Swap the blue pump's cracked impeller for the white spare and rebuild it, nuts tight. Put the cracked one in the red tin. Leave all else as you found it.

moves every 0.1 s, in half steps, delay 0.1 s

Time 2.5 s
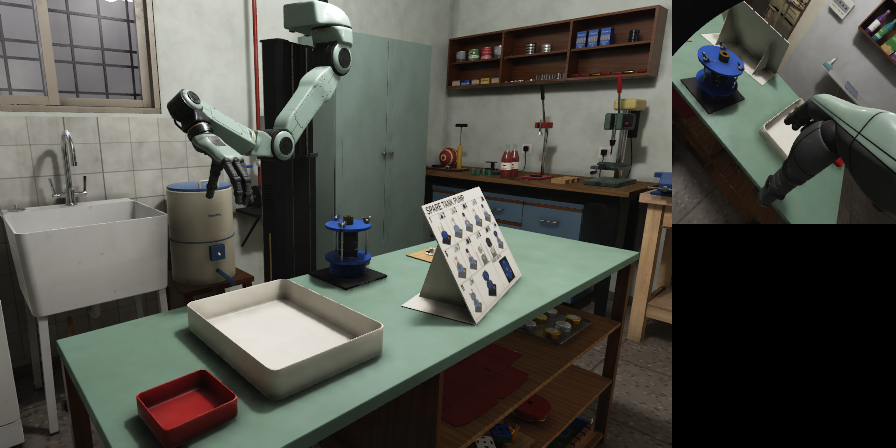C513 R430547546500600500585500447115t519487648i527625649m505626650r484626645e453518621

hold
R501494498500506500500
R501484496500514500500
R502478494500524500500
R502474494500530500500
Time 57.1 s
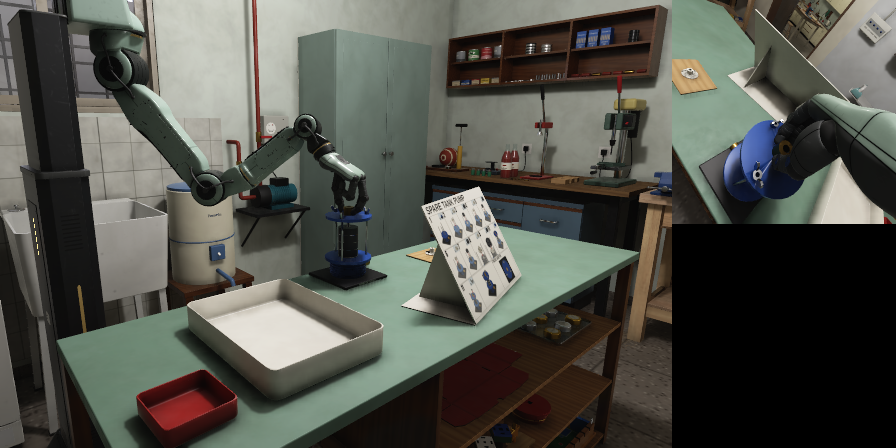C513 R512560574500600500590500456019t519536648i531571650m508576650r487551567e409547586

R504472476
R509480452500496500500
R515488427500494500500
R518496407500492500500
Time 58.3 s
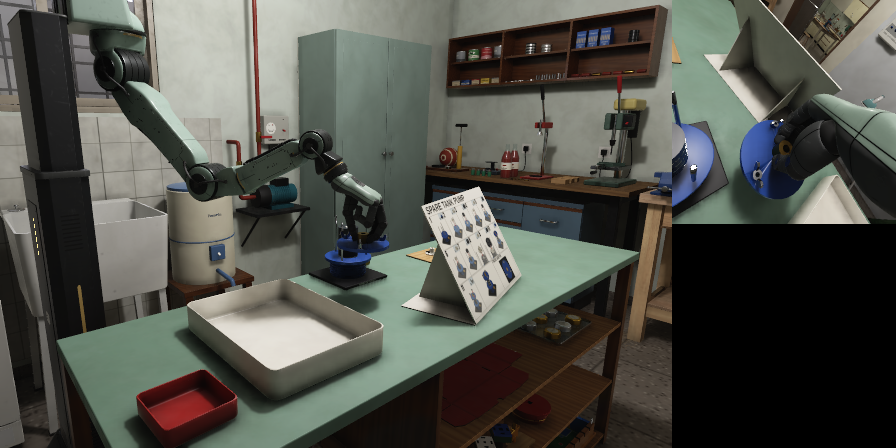C513 R520570533499600501596501473019t519536648i531571650m508576650r487551567e413540564

R506592468500492498500
R506586474500494498500
R503572482498496498500
R501556490
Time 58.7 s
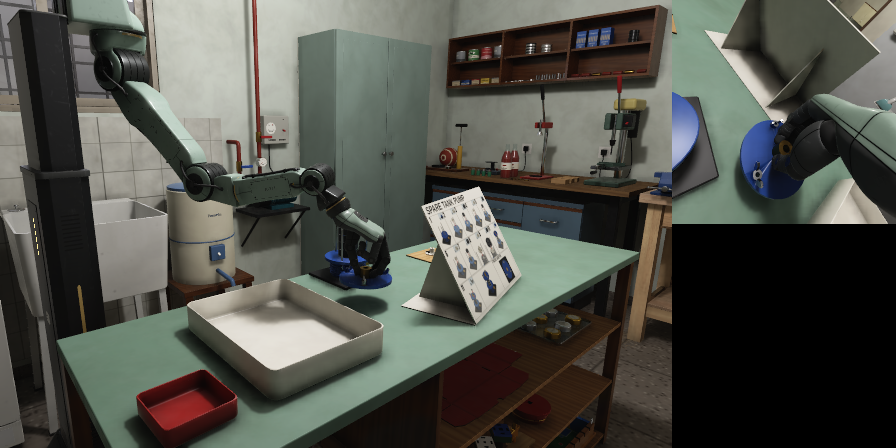C513 R521591525499600501598501480018t519536648i531571650m508576650r487551567e412540561

R500546496498498498500
R500542500
R500536502
R498528502
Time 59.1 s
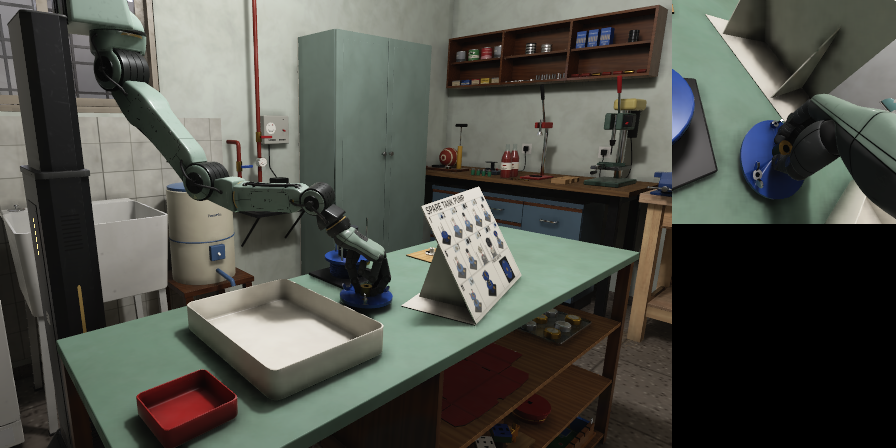C513 R522603524500600500598500481018t519536648i531571650m508576650r487551567e413539560

R498512502
hold
hold
hold
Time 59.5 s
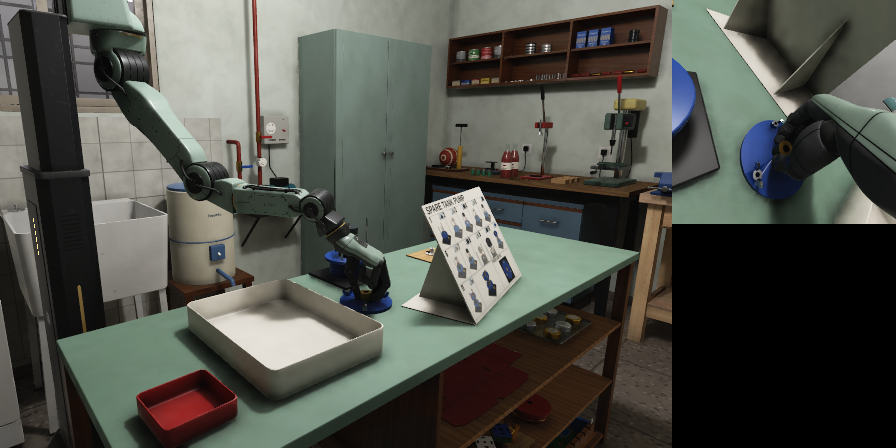C513 R521607524500600500598500481019t519536648i531571650m508576650r487551567e413539560

R500500500t502520494i498491497m500490496
Rt501507498i499497499m500497499
Rt500499500i500501500m500501500
hold
hold
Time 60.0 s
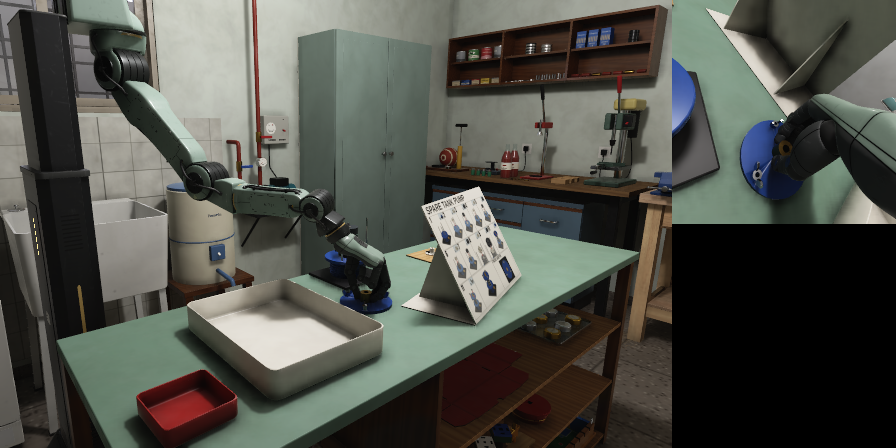C513 R522607524500600500598500481023t519534649i531573650m508578650r487551567e413539560

Rt500500499i500501500m500501500
Rt500498500i500503500m500503500
Rt500495500i500508500m500505500r500499504
Ri500508500r500498506
Rt500499500i500505500m500501500r500499507
Ri500501500m500499500r500499507
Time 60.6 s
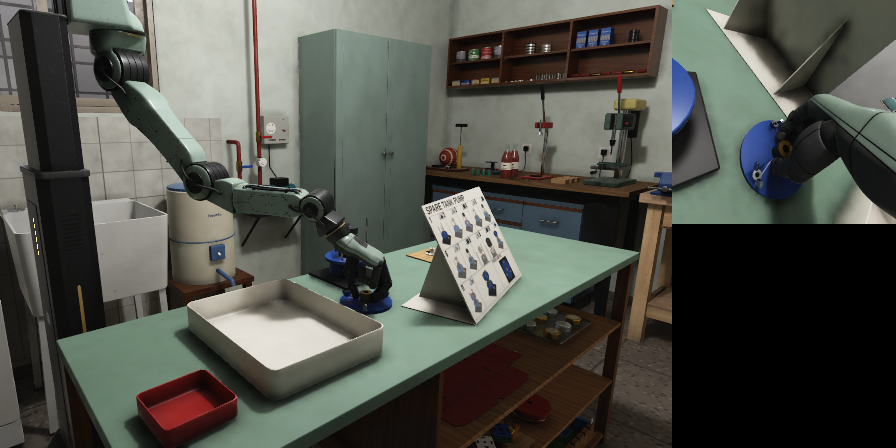C513 R521607524500600500598500481033t519530648i531580650m508582650r487550571e413539560

Rr500499506
Rr500499504
hold
Rr500500501
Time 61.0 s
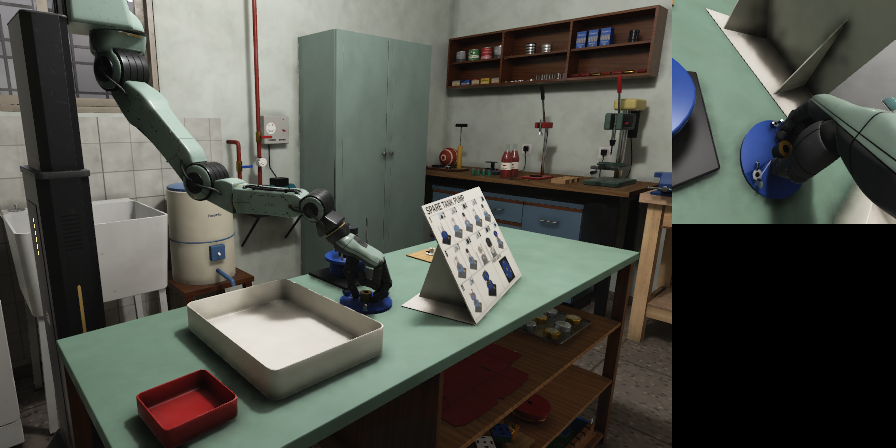C513 R521607524500600500598500481032t519530648i531581650m508582650r487548579e413539560

R500498500t500498500i500502500m500502500
R500484500t500495500i500506500m500506500
R500466502t500492500i500509500m500509500
R497440508t500490500i500510500m500510500
R497420518500502500500t500489500i500510500m500510500
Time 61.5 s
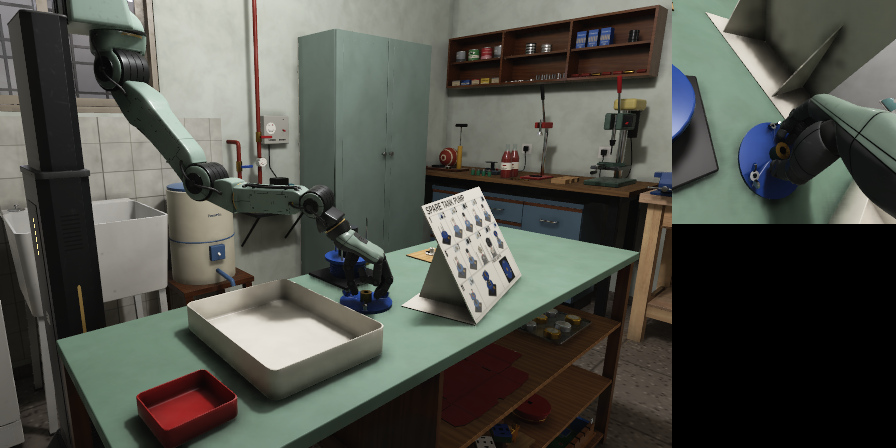C513 R521603524500600500598500481043t519526648i531587650m508588650r487549580e412539560

R494414534502506500500t500489500i500510500m500510500
R491418548502506502500
R491420553500508502500
R490418555500510502500
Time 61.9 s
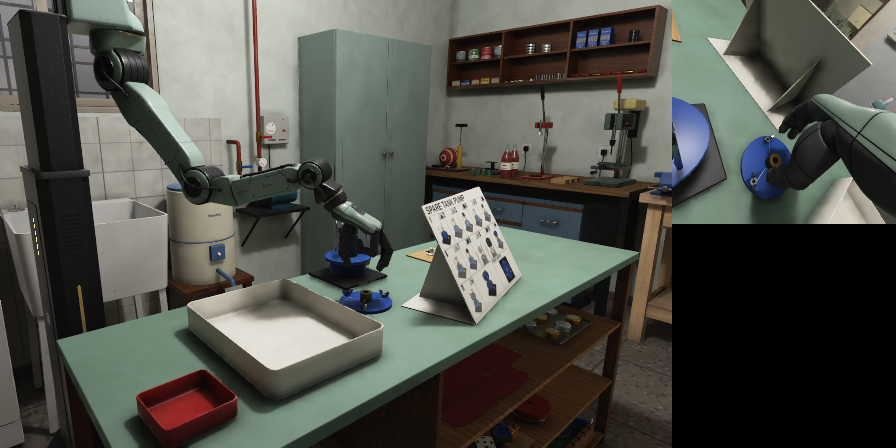C513 R520585531501600500597499478068t519513648i531600650m508600650r487549580e410543564

R488420555500510502500
R490420555500510502500
R490428563502510502500
R487440571502510502500
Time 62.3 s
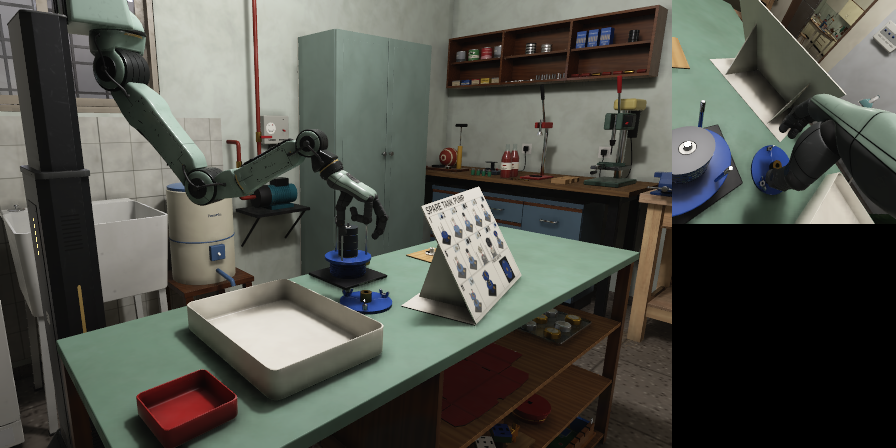C513 R517567543501600499595499470070t519512648i531600650m508601650r487549580e411544570

R485462583500510502500
R482482593500510502500
R482494589500508502500
R485500575502506502500
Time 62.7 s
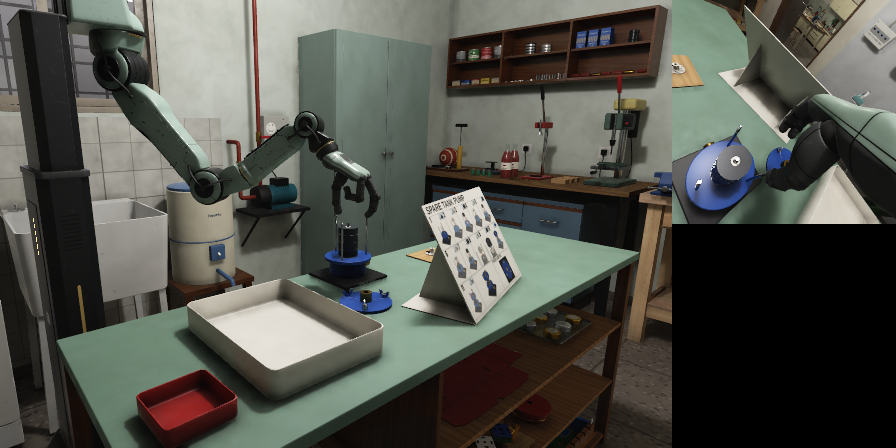C513 R514558561501600500593499462070t519512648i531600650m508601650r487549580e411545579

R491500553
R496500532
R497500514500500500500
hold
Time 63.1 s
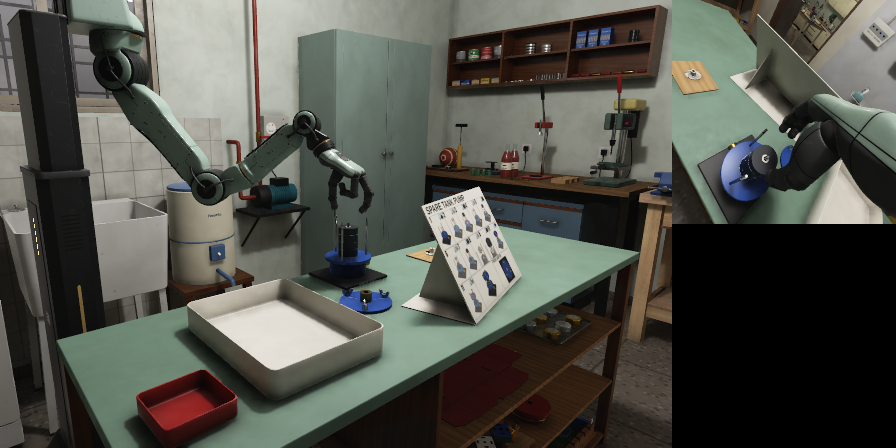C513 R511558573500600500591500460070t519512648i531600650m508601650r487549580e409547585

R500500502
hold
hold
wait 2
R500516500
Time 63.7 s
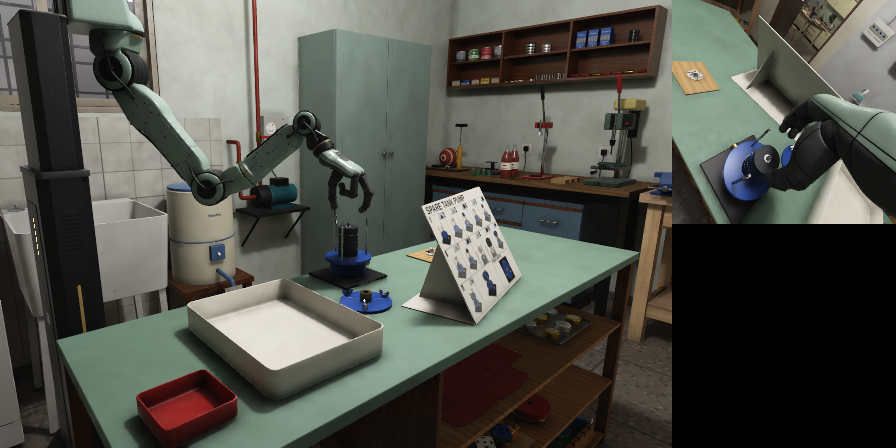C513 R511558574500600500591500460070t519512648i531600650m508601650r487549580e409547585

R500536500
R498556502
R500566500
R500556500
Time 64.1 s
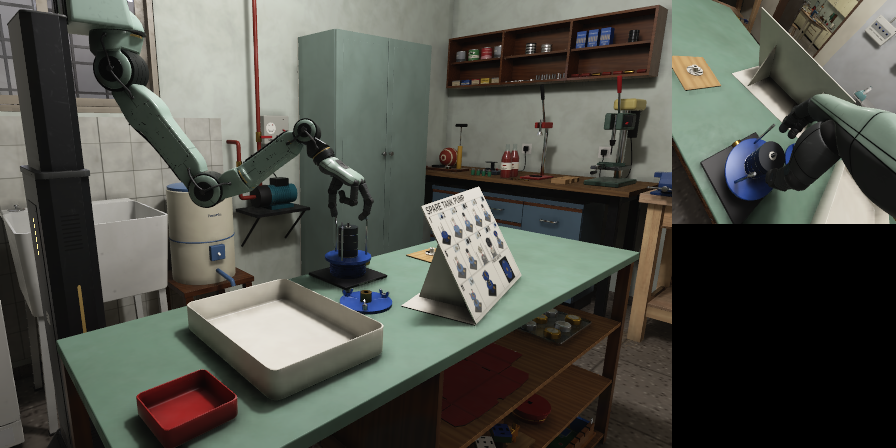C513 R511566574500600500591500460070t519512648i531600650m508601650r487549580e406549585

R500532500
R498514500
R498504500
hold
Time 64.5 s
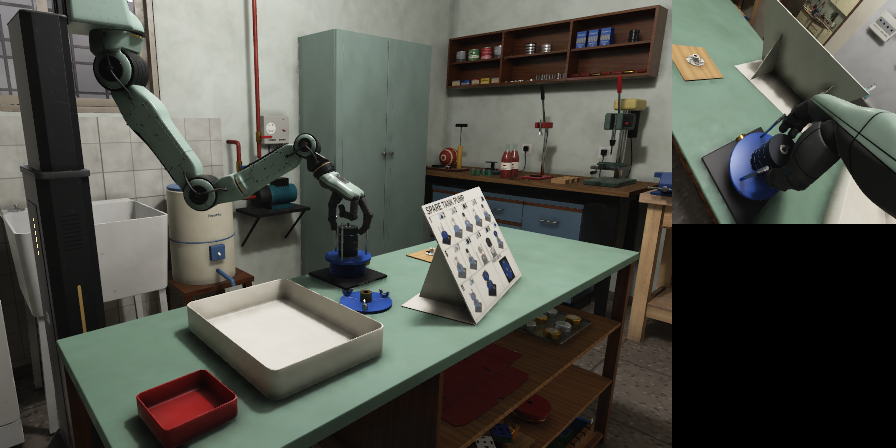C513 R511574574500600500591500460070t519512648i531600650m508601650r487549580e403551586

hold
Rt500506500i500497500m500496500
Rt500508500i500495500m500495500
Rm500495500
Rt500504500i500495500m500495500
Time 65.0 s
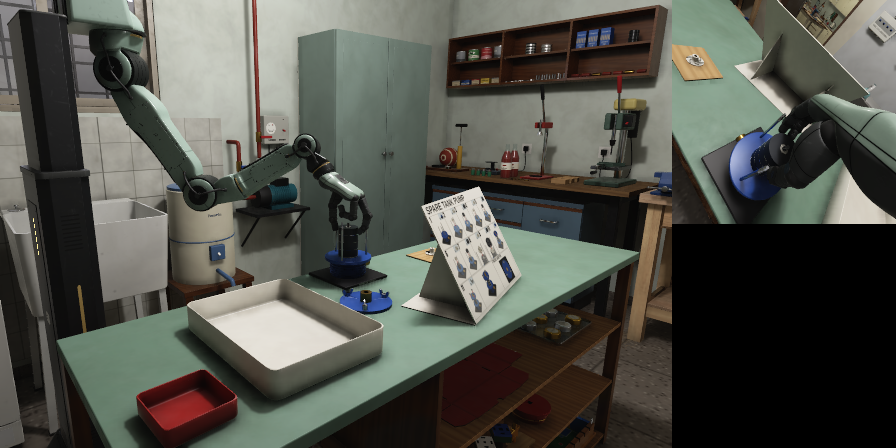C513 R511574574500600500591500460060t519518648i531597650m508597650r487549580e403551586

Rt500503500i500495500m500495500
Rt500503500i500495500m500495500
Rt500499500i500494500m500500499
Rt501503500i500498500m500498500
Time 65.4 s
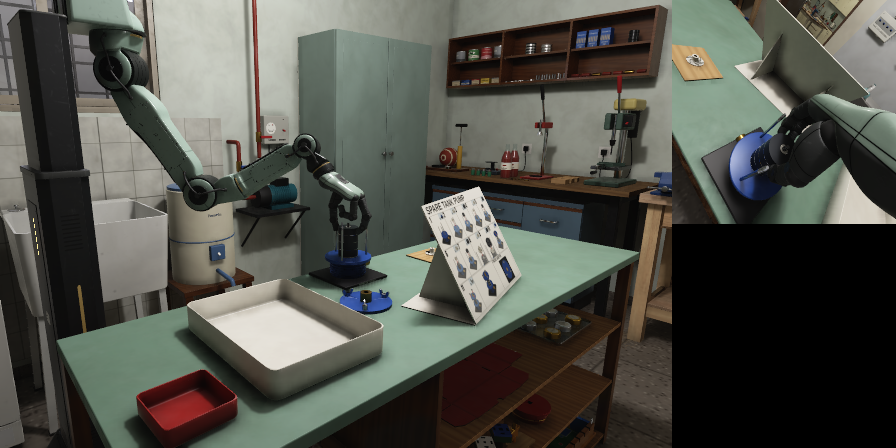C513 R511574574500600500591500460054t519519649i531592650m508592650r487549580e403551586

Rt501512499i499496499m500495499r500500497
Rt502520497i499493498m500491498r500500496
Rt501520497i499492499
Rt501520497i499490499m500490498r500500497
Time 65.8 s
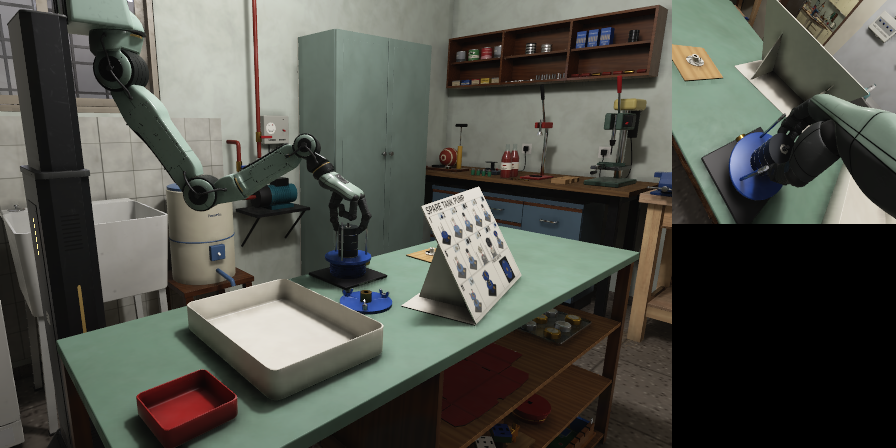C513 R511574574500600500591500460051t520521649i531591650m508592650r487549576e403551586

Rr500500497
Rr500500497
Ri499490498r500501497
R500490500
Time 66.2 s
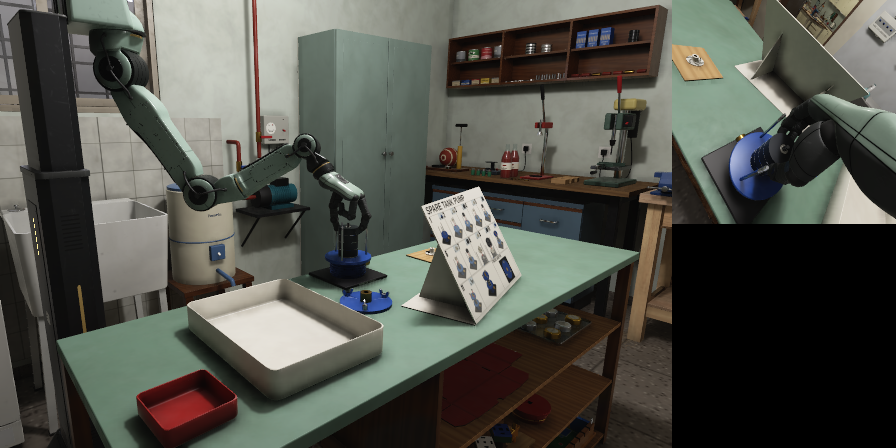C513 R511574574500600500591500460051t520521649i531591650m508591650r487549573e403551586

R500474500m500490497r500501497
R500452500
R500428500r500501497
R492426493
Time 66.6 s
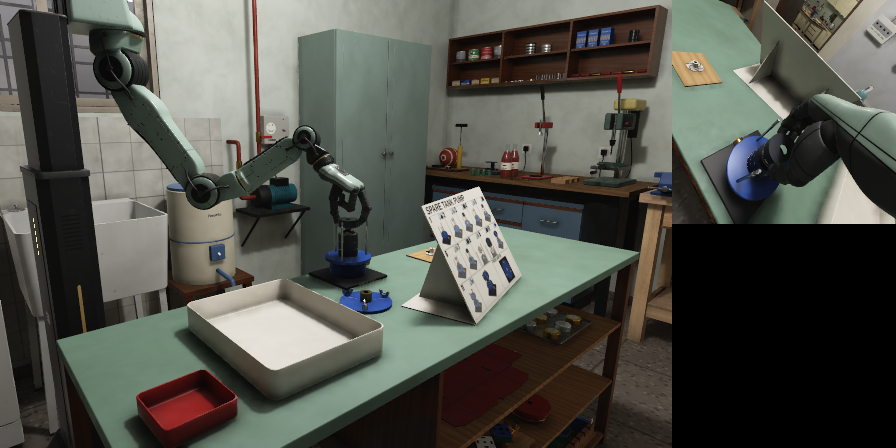C513 R511566574500600500591500460051t520521649i531590650m508591650r487550569e405550586

R477446480
R458470463
R439488446
R432504439
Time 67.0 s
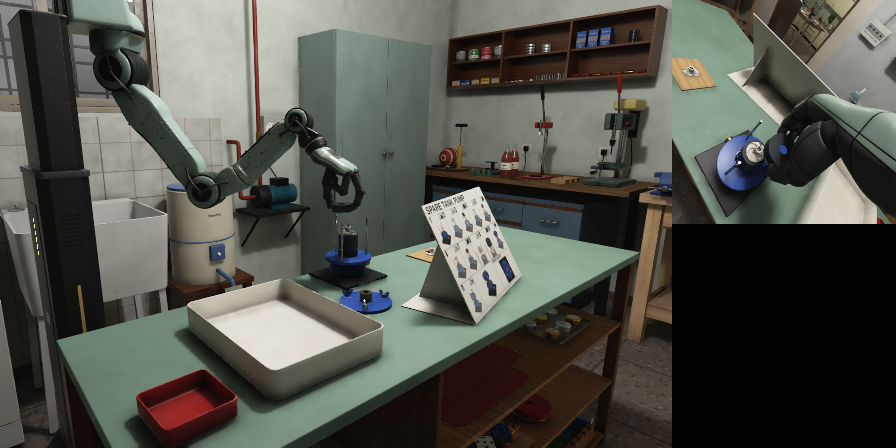C513 R505556568501600500591499460051t520521649i531590650m508591650r487551568e406549583

R435518444
R449540455
R466570470
R477590480
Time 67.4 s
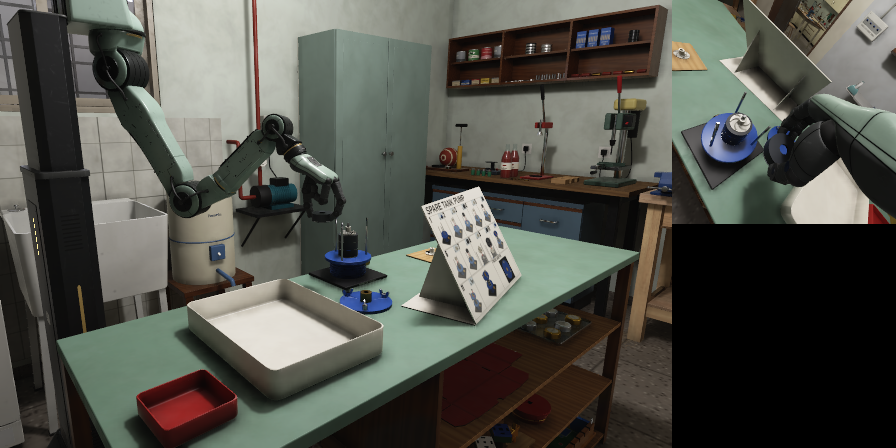C513 R493560557501600500591499460051t520521649i531590650m508591650r487551568e395555579

R481596483
R481598483
R479600483
R483592485
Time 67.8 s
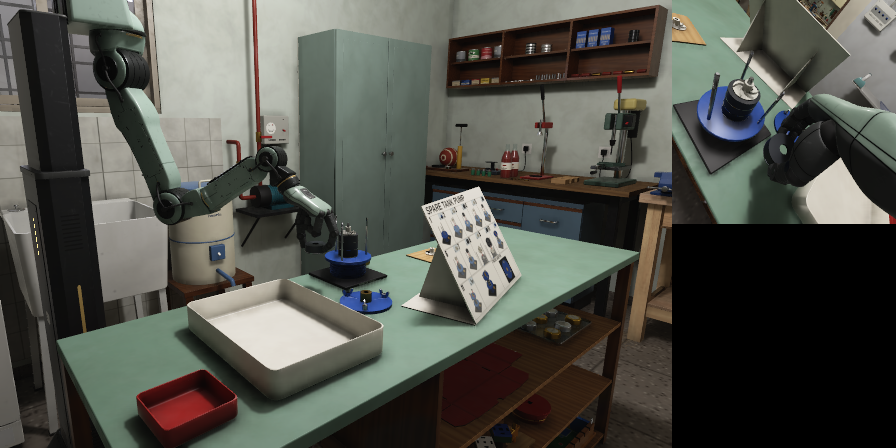C513 R487584552500600500592500460051t520521649i531590650m508591650r487551568e383560580

R489578489t500520496r500501500
R492566493
R494558498
R498548500
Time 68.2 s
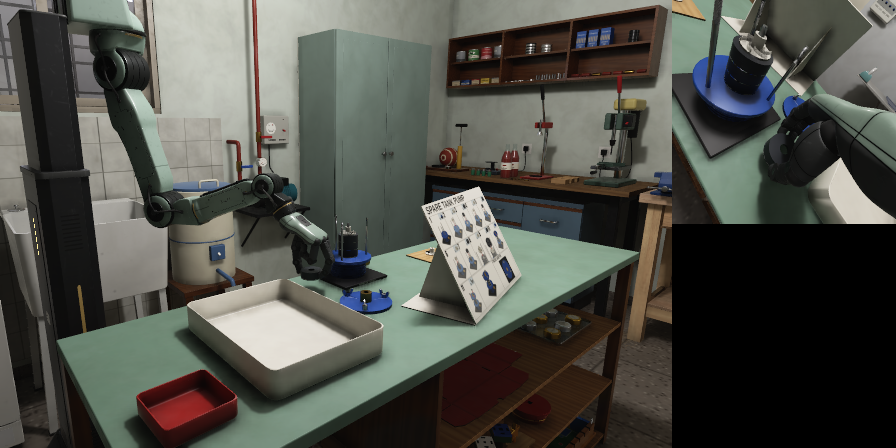C513 R485600550500600500592500460051t519521649i531590650m508591650r487551568e375563581

R500536500
R500522500
hold
hold
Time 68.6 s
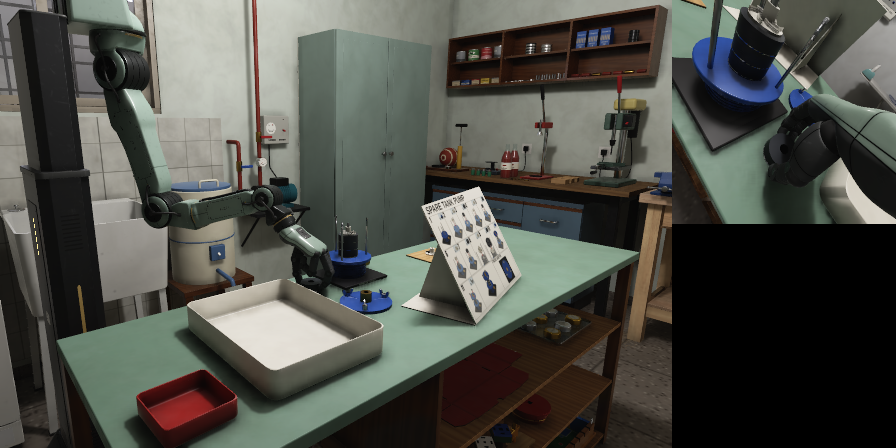C513 R485608550500600500591500460051t519521649i531590650m508591650r487552568e374563581

hold
R500500500t500515497i499493499m500493498
Rt500505500i500498500m500497500
Rt500499500i500501500m500501500
hold
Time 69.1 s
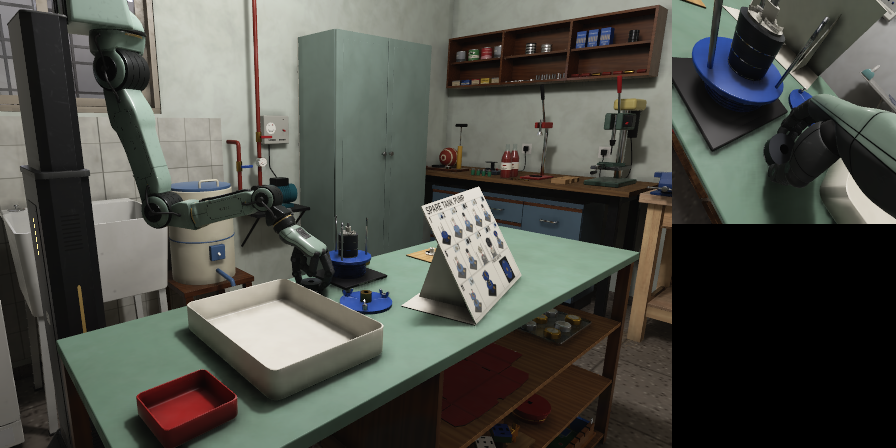C513 R485608550500600500591500460052t519520648i531591650m508591650r487552568e373563581

Ri500501500m500501500
Rt500499500i500501500m500501500
Rt500498500i500503500m500503500
Rt500494500i500507500m500507500r500499503
Rm500505500r500499506
Rr500499506
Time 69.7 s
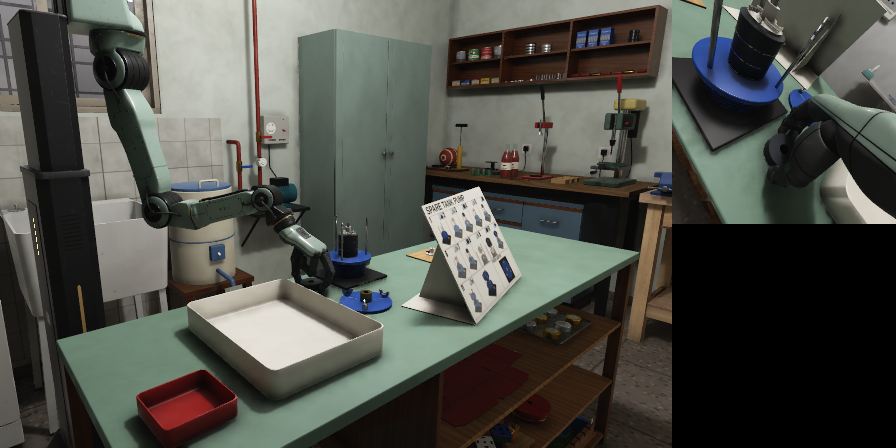C513 R485608550500600500591500460059t519517649i531594650m508595650r487552568e373563581

Rt501499500i499501500r500499506
Rr500499505
Rr500498505
Rr500499503
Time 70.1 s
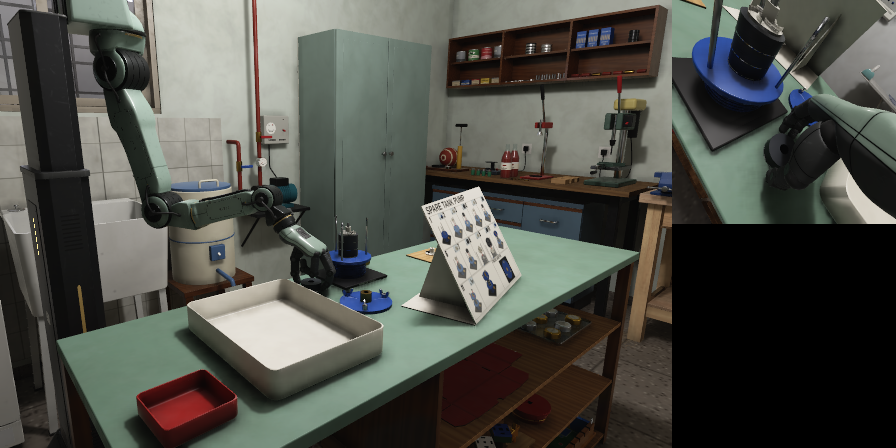C513 R485608550500600500591500460067t519513649i531599650m508599650r487550576e373563581

hold
hold
R500482500t500499500i500501500m500502500
R500460502
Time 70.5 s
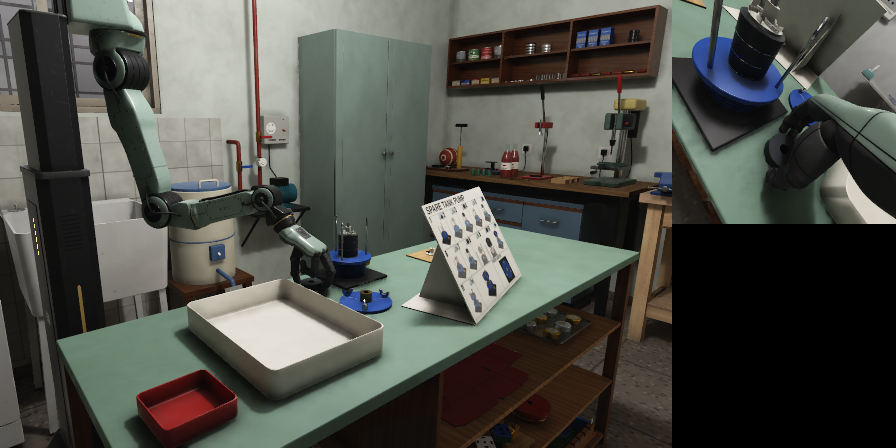C513 R485608550500600500591500460068t520513649i530599650m508599650r487548580e373563581

R504432504
R510408507
R515398511
R519398517
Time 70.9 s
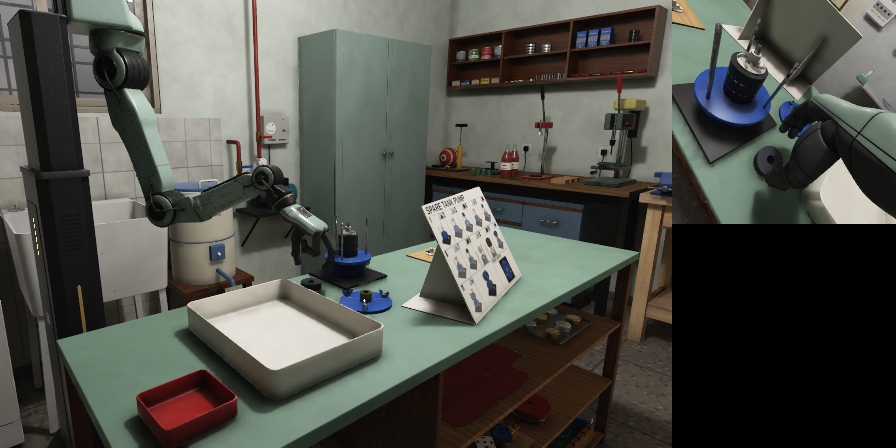C513 R486591551501600500591499459069t519512649i530600650m508601650r487548580e377562581

R523396520
R523398520
R525404522
R532418526
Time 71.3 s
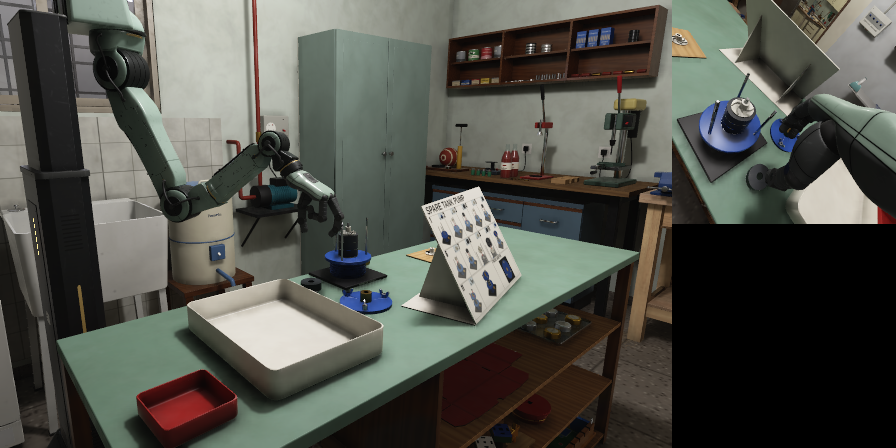C513 R491569555501600500591499459070t519512649i530600650m508601650r487548580e388558579

R547446541
R563474554
R568490561
R562496558
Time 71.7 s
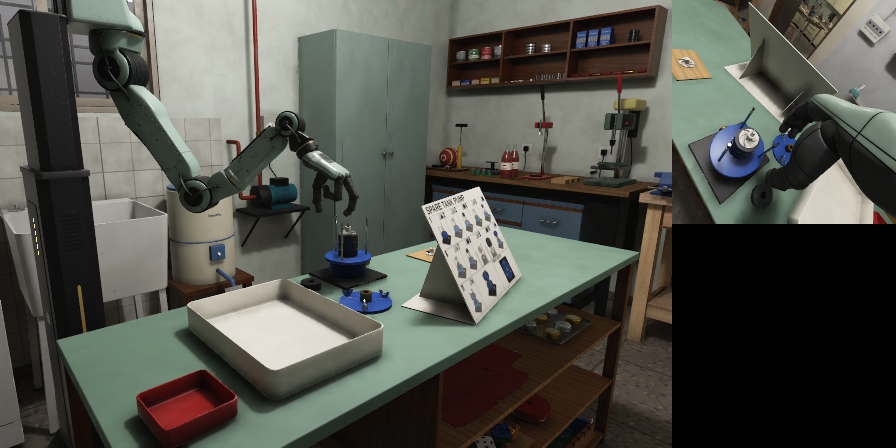C513 R502558565500600500591500460070t519512649i530600650m508601650r487548580e402552581

R545500541
R529500524
R511498511
R502500502
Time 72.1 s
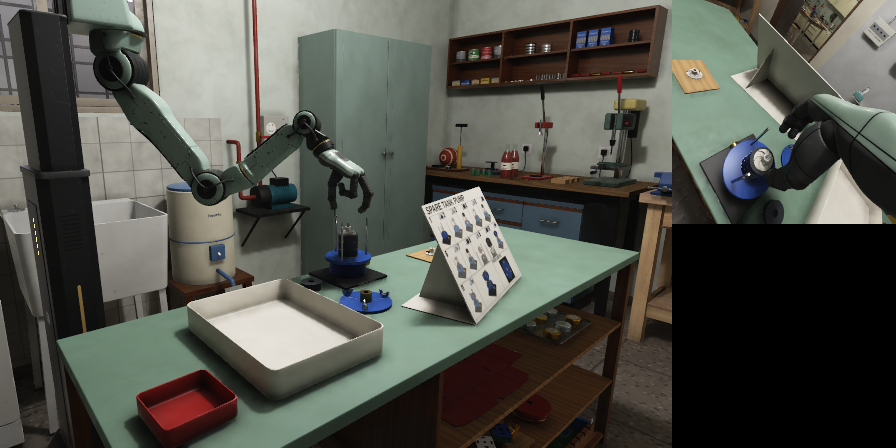C513 R511558574500600500591500460070t519512649i530600650m508601650r487548580e409547585

hold
R500500500
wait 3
R500514500
R500530500
